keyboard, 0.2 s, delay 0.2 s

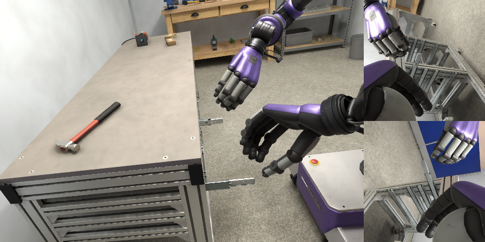R 135 502 967, -61 79 7, -16 -4 -99, 32, tips 27 54 216, 37 111 219, 7 113 219, -22 116 213, -48 119 191. L 174 508 564, -61 79 -5, 13 4 -99, 40, tips 27 -49 217, 37 -113 219, 7 -115 219, -22 -116 213, -48 -120 191. Camera 1208, -7 50 86, 99 15 0

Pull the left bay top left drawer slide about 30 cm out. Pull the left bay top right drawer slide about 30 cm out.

R> a2 f6 i1 q2 j1 z8 L> a1 f4 k1 e2
